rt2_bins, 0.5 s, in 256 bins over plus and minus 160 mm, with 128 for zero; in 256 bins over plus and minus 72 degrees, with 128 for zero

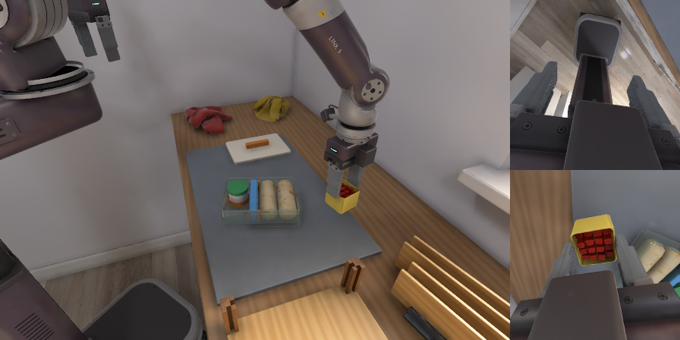R 388 -572 117, 1 -1 -100, -92 40 -1, 53. L 282 54 347, 0 0 -100, 0 -100 0, 94. Base. Camera -95 -681 494, 66 47 -58, 56 -82 -3

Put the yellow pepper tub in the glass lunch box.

0 84 199 145 128 128 172 120 128 128 128 128 128 128 0 128 128 128
